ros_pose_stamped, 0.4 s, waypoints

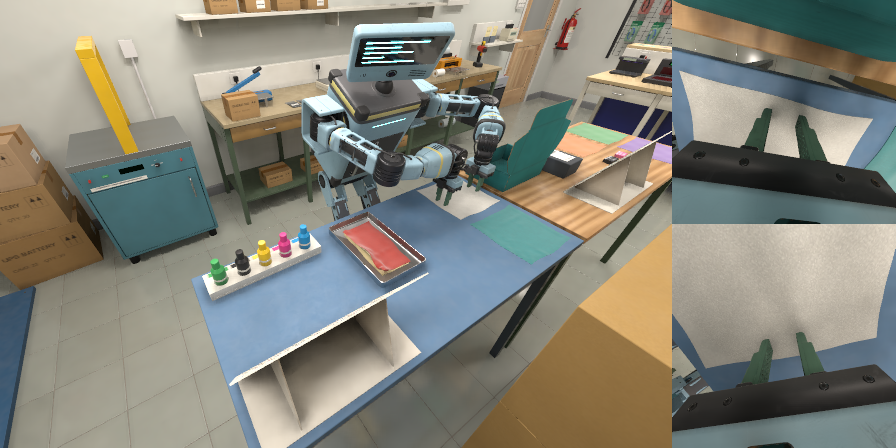R 409 121 16, -1 -1 -100, 100 -1 -1, 34. L 411 322 18, 1 0 -100, 100 0 1, 34. Base. Camera 1058 -820 740, -66 41 -63, 54 84 -1
right_pose: {position: {x: 0.4088, y: 0.1214, z: 0.0165}, orientation: {x: 0.712, y: 0.702, z: -0.006, w: 0.001}}
right_gripper: {position: 0.0342}
left_pose: {position: {x: 0.4111, y: 0.3216, z: 0.0179}, orientation: {x: 0.706, y: 0.709, z: 0.003, w: 0.002}}
left_gripper: {position: 0.0342}
base: {forward: 0.0000, left: 0.0000, turn_left: 0.000}

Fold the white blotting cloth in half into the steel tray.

right_pose: {position: {x: 0.4080, y: 0.1208, z: 0.0108}, orientation: {x: 0.712, y: 0.702, z: -0.006, w: 0.001}}
left_pose: {position: {x: 0.4112, y: 0.3217, z: 0.0123}, orientation: {x: 0.706, y: 0.709, z: 0.002, w: 0.002}}
base: {forward: 0.0001, left: -0.0001, turn_left: 0.000}
